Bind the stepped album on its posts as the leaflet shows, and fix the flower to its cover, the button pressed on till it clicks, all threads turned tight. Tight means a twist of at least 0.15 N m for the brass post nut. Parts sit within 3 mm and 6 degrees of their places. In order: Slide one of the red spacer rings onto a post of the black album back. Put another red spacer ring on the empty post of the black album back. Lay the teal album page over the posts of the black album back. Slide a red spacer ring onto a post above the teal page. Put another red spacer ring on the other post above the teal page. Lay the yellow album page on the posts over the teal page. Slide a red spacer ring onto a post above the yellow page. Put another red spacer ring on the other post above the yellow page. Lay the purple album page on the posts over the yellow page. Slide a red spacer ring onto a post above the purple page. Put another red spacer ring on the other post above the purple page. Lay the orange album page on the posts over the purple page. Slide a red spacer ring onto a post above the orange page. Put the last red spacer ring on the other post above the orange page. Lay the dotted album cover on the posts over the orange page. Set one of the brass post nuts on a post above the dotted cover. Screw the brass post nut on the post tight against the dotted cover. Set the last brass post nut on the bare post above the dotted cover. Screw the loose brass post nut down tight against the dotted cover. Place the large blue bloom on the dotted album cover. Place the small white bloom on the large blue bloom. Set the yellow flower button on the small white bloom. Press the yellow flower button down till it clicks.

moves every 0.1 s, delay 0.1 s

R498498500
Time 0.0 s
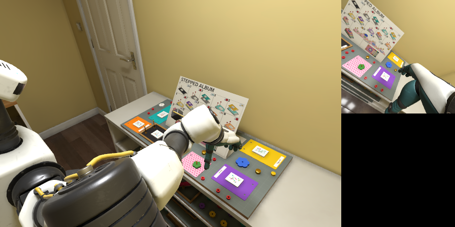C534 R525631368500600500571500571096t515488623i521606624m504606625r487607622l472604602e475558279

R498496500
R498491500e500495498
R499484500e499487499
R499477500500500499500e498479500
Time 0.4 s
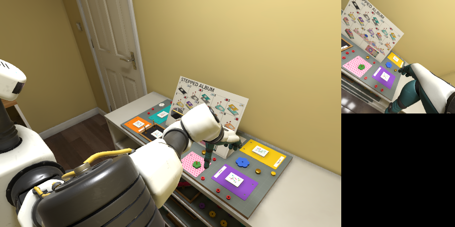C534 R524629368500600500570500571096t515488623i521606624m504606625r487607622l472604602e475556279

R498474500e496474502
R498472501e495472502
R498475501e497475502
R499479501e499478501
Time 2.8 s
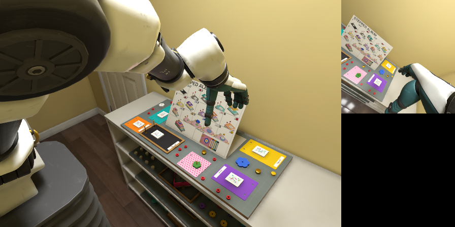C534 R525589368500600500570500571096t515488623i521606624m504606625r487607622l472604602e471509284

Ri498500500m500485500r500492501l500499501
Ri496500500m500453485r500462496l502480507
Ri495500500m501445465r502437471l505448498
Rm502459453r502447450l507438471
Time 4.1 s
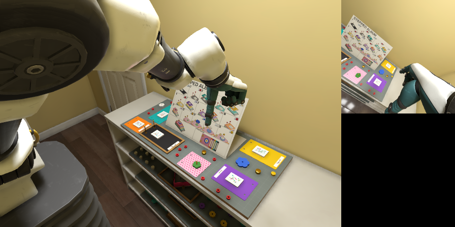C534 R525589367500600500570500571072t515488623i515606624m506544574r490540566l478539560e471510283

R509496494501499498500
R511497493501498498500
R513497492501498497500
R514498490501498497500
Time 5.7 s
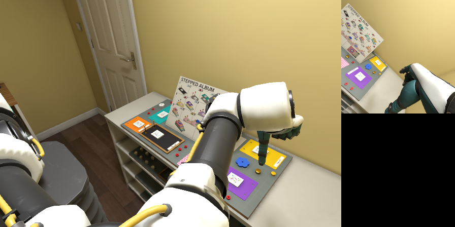C534 R552602344514599507560486579072t515488623i515606624m506544574r490540566l479539560e480559259

R506536494499495500500e498551504
R503539497499495501500
R501539500499494501500
R499540502498493501500
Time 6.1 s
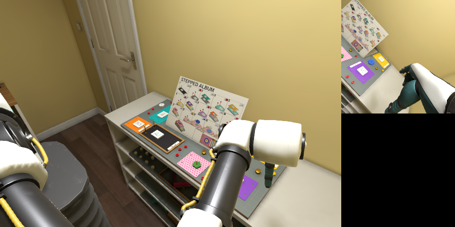C534 R555617341513599507555487583072t515488623i515606624m506544574r490540566l479539560e480581261

R499537504497493500500
R498534506496493501500
R496533510496493501500
R493532514496491502500
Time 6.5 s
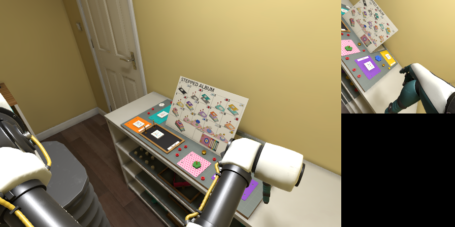C534 R555634342511599505546491588072t515488623i515606624m506544574r490540566l479539560e478600269

R490531518497490502500
R488528521497490503500
R486525523497490503500
R484522524498489502500
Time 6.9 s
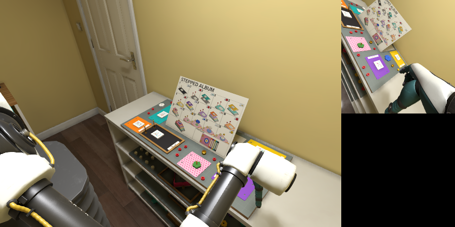C534 R552647349507600502534496594072t515488623i515606624m506544574r490540566l479539560e476614283

R483520525499488502500
R483517524499489502500
R483514523499490502500
R484511521499491502500
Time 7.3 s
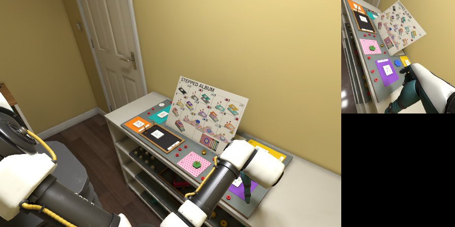C534 R546657360503600500518499598072t515488623i515606624m506544574r490540566l479539560e475621296

R486508519500492502500
R488505517500493501500
R489503513500494501500
R492502509500496501500
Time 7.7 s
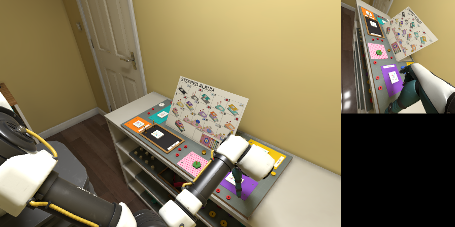C534 R541661368501600500506500600072t515488623i515606624m506544574r490540566l479539560e473625305

R494501505500498500500
R497499502
hold
hold
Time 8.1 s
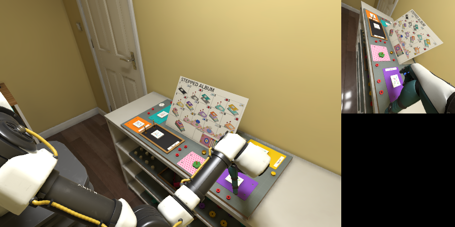C534 R539662371500600500502500600072t515488623i515606624m506544574r490540566l479539560e472625308

hold
hold
R498497500
R497496500
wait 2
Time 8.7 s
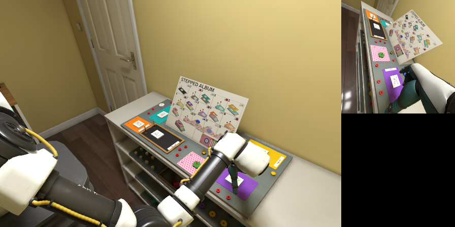C534 R538662371500600500502500600072t515488623i515606624m506544574r490540566l479539560e472625308

hold
R499505500t500506502i500494502
R499513500t500512501i500489501
R498525500i500488501
R498532500t500510499i500489496
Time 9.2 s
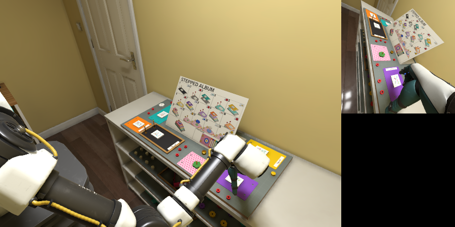C534 R539666371500600500502500600058t515497625i515596626m506544574r490540566l479539560e471627309

R498535500t500509494i500488488
R499531500t500512488i500487483
R499524500t501512484i501489487
R499516500t501510488i501490494
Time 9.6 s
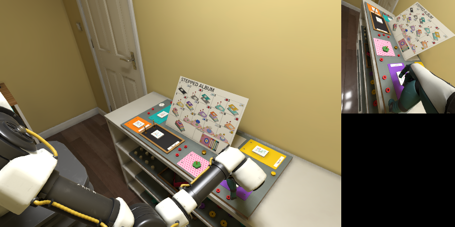C534 R538679371500600500502500600039t515509619i516581614m506544574r490540566l479539560e469628311

R498507500t501512493i501490498
Ri501494499
Rt500504499i500495500
Ri500498500
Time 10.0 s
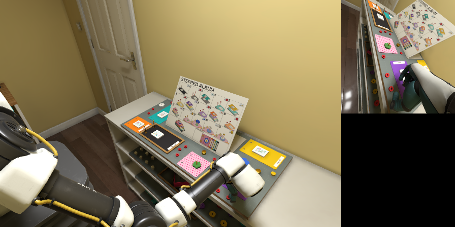C534 R538684371500600500502500600018t517523607i517569607m506544574r490540566l479539560e469629312

hold
Rt500503500
hold
R500502500t501504498i501495498m500500499r500500499l500500499
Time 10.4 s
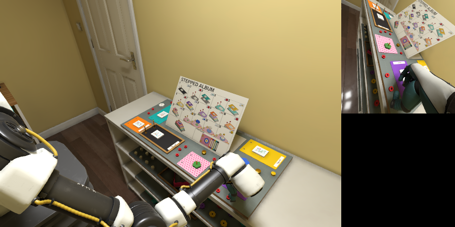C534 R538684371500600500502500600016t517524606i517567608m506544574r490540566l479539560e469629312

R501510500t500501499i500498499m499500500r501500500
R500516500t501506498i501493498m500500498r500500498l500500498
R499518500t500500501i499502501m500500501r500500501l500500501
R499515500l500500501
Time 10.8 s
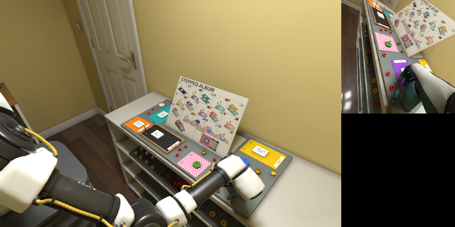C534 R539688371500600500502500600011t517528605i518564606m506543573r490540565l479539559e469628314

R498510500r500500501
R498504500
R499501500i500501500
R499499500
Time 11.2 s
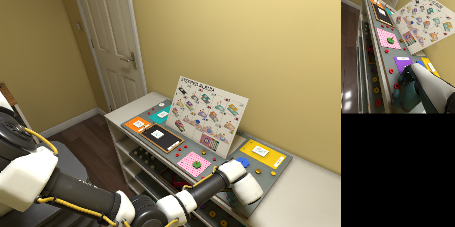C534 R539693371500600500502500600012t517527606i517566607m506543574r490540566l478539560e469628316

hold
hold
hold
R498500500
R498502500
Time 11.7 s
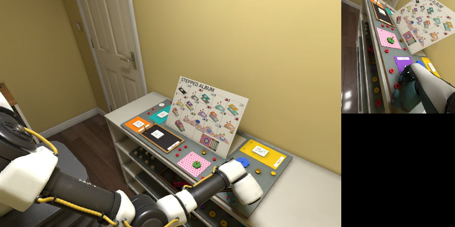C534 R539694371500600500502500600013t517527606i517567607m506544574r490540566l478539560e469628317

R499503500
R499502500
R499502500
R498502499
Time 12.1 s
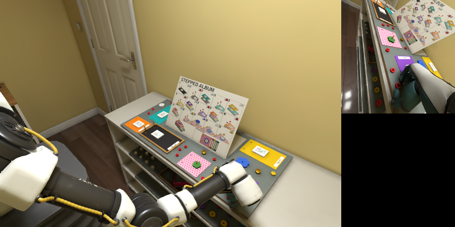C534 R539695371500600500502500600013t517527606i518567607m506544574r490540566l478539560e469628317

R498498499
hold
R499498500i500500501
hold
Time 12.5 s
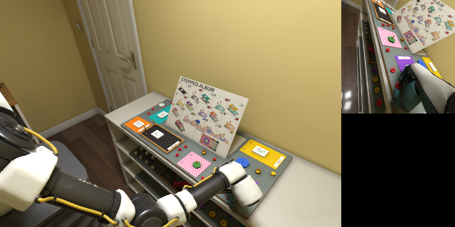C534 R539695371500600500502500600013t517527606i518567607m506544574r490540566l478539560e469628317

hold
hold
Rt500505500i500495500
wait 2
Ri501495500
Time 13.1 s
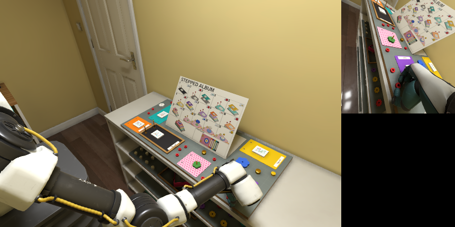C534 R539695371500600500502500600007t517531606i518563608m506543574r490540566l478539560e469628317

hold
Rt501502500i501495500
Rt501500500i499500500
Rt501501499i500498499m500500499r500500499l501500499
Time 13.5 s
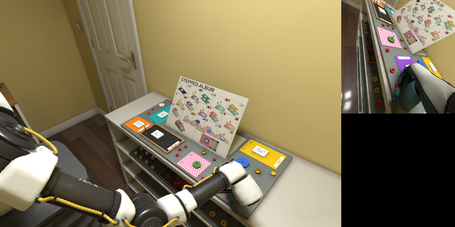C534 R539695371500600500502500600004t517532607i519560608m506543574r490540566l478539560e469628317

Rt500502498i500497498m500500497r500500497l501500497
Rt500503499i501496499
Rm500500497r500500497l500500497
Rm500500497r500500497l500500498
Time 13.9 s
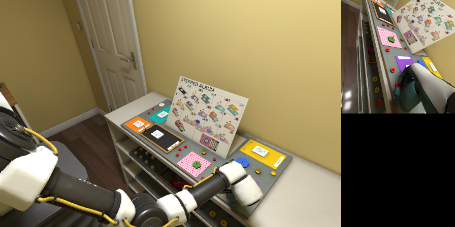C534 R539695371500600500502500600003t518533606i518559607m506544572r490540563l479539557e469628317

Rt500503499m500500497r500500497l500500498
Rm500500497l500501498
hold
R499498499i501496498m500500497r500501498l500501498
R499492499
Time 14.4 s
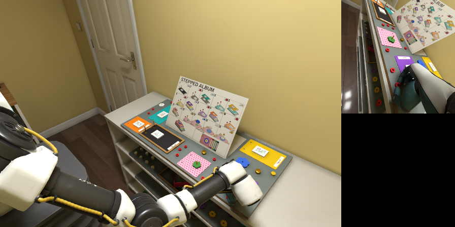C534 R539695371500600500502500600003t518533606i519559608m506544567r490540560l479540554e469628317

R498484500500501500500
R496474507500507500500i500496498m500501499r499502499
R493469514500516500500
R489471523500523500500
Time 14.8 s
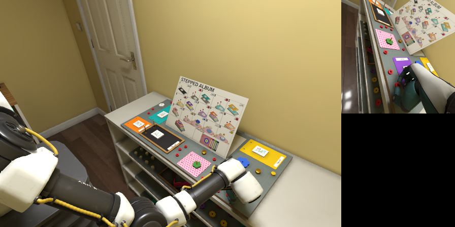C534 R539690371500600500506500600003t518533606i519559608m506544565r490541558l478541553e468629315

R486477529500528500500
R485482533500529500500
R486485532500528500500
R488487530500525500500
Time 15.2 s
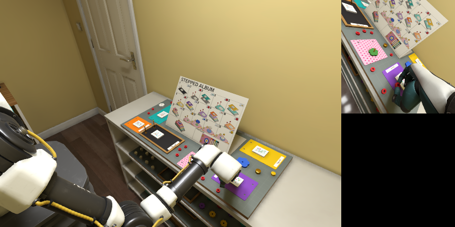C534 R534679384500600500546500589003t518533606i518559608m506545565r490542558l478541553e456637322

R489488526500521500500
R491489521500515500500
R493490515500509500500
R495493508499505499500
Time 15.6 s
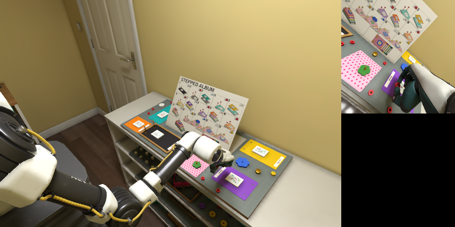C534 R531676394499600500567500574003t518533606i518559608m506545565r490542558l478541553e450638331

hold
hold
hold
B500502503
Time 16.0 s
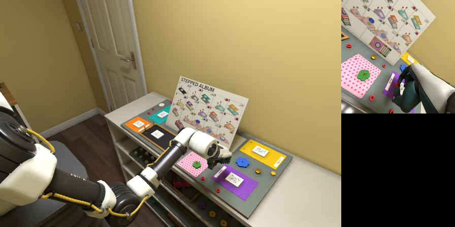C534 R530674396500600500570500571003t518533606i518559608m506545565r490542558l478541553e449638334

B502507513
B505515527
B507524542
B508531554
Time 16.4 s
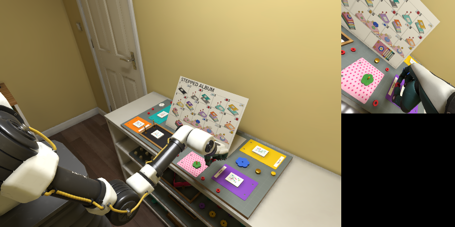C534 R526674403500600500567500574003t518533606i518559608m506545565r490542558l478541553e447638339

B509537564
R499498501500500500500 B510540570
B510541572
B509540571
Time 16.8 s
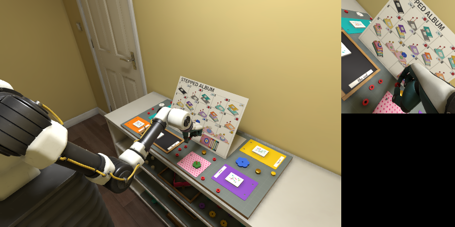C534 R500674449500600500550500587003t518533606i518559608m506545565r490542558l478541553e435638371

B509539568
B508534559
B507527549
B505519535
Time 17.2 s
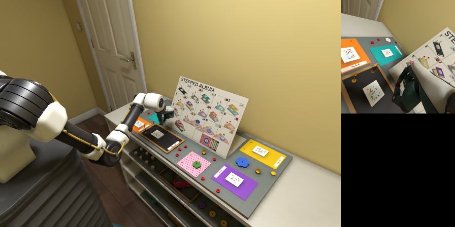C534 R471674479500600500534500594003t518533606i518559608m506545565r490542558l478541553e423638389

B503512521
hold
hold
Rt499502499
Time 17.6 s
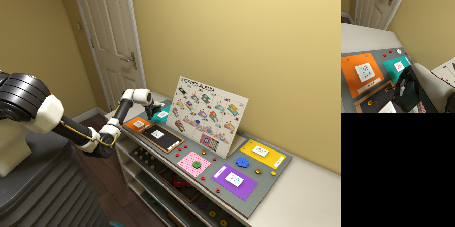C534 R458674491500600499527500596003t518533606i518559608m506545565r490542558l478541553e417638397

R499499500
hold
hold
hold
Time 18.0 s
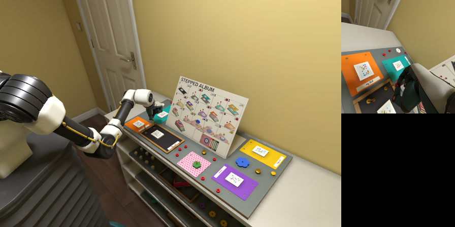C534 R459674490500600500528500596003t517533606i518559608m506545565r490542558l478541553e417638397

hold
hold
hold
hold
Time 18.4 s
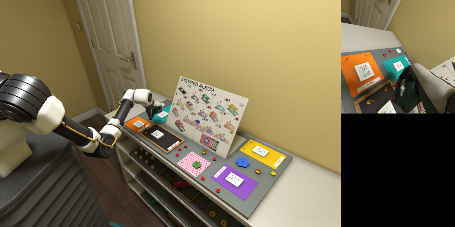C534 R459674490500600500528500596003t517533606i518559608m506545565r490542558l478541553e417638397

R498500500
R498502501
R499503501
R499504501
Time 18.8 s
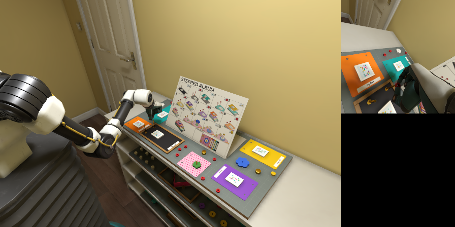C534 R459675490500600500528500596003t517533606i518559608m506545565r490542558l478541553e417638397

R499504501
R499503501
R499503500
R499504500
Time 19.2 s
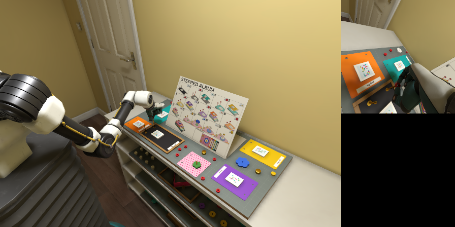C534 R459677491500600500528500596003t517533606i518559608m506545565r490542558l478541553e417637398

R499504499
R499504499
R499504499
R499504499
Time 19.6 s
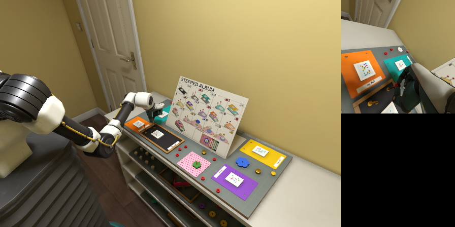C534 R459680491500600500528500596003t517533606i518559608m506545565r490542558l478541553e416638397

R499504500
R498504500
R498504500
R499504499
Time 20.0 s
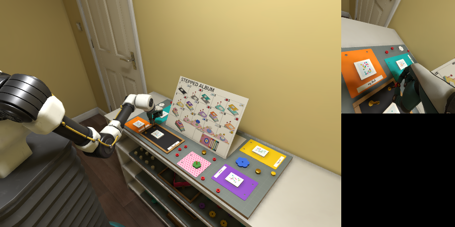C534 R459682491500600500528500596003t517533606i518559608m506545565r490542558l478541553e416638397

R499504499
R499503499
R499504499
R499504499
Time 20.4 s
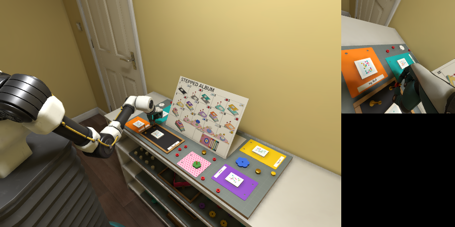C534 R459684491500600500528500596003t517533606i518559608m506545565r490542558l478541553e416638397

R499504499
R499503500
R499504500
R499504499
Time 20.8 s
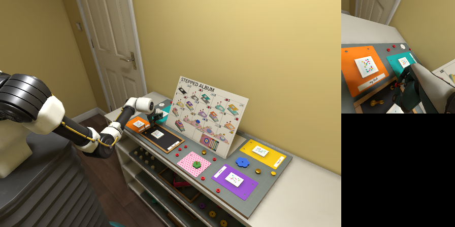C534 R459687491500600500528500596003t517533606i518559608m506545565r490542558l478541553e416638397

R499504499
R499504499
R499504500
R499504499
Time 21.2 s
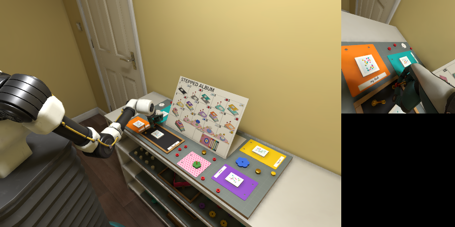C534 R459690491500600500528500596003t517533606i518559608m506545565r490542558l478541553e416638397

R499503499
R499503499
R499504500
R499504500
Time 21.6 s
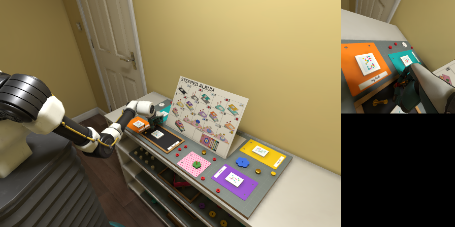C534 R459692491500600500528500596003t517533606i518559608m506545565r490542558l478541553e416638397

R499504499
R499504499
hold
R499498499
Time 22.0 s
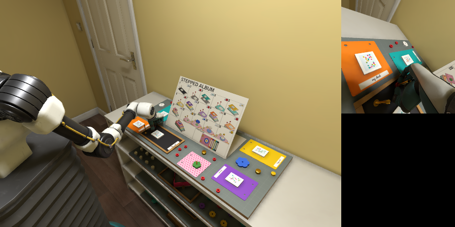C534 R459694491500600500528500596003t517533606i518559608m506545565r490542558l478541553e416638398

hold
hold
hold
hold
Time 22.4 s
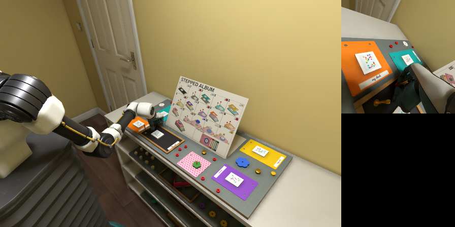C534 R459693491500600500528500596003t517533606i518559608m506545565r490542558l478541553e416638398

hold
R498498499t500501499i501497498
Rt500501500i500499500
Rt500498500i500502500
R499497500t500496501i499504500
Rt500495500i500504500
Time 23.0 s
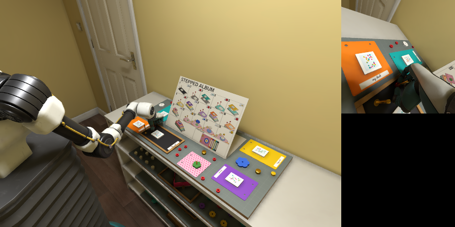C534 R459693491500600500528500596005t517532606i518560608m506545565r490542558l478541553e416638398

Rt500498500i499504500m500500501r500500501l500500501
Rm500499505r500499504l500500503
R499495499m500499507r500499504
R499488499m500500506r500501503l500500503
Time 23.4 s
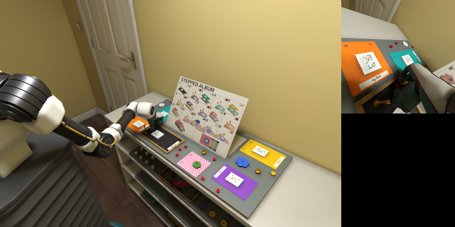C534 R459693491500600500528500596010t517529607i517565608m506544568r490542560l478541555e416638398

R499479499m500500504r500500502
R499470499r500500502l500500502
R499468499m500500502r500500502
R500470499r500500502
